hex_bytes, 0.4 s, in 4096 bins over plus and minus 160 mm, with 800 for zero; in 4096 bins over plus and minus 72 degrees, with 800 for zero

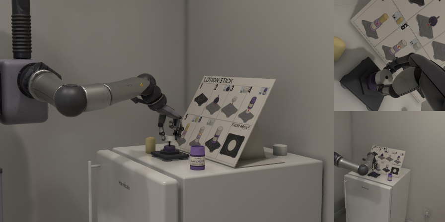R 9 249 1651, -1 100 -1, 88 1 48, 29, tips 12 17 104, 20 59 105, 6 59 105, -9 34 49. Base. Camera 320, 0 10 100, 100 0 0

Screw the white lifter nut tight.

7F27FC80680280ED0CD3080080080080080080080080080080080B7EF800800800
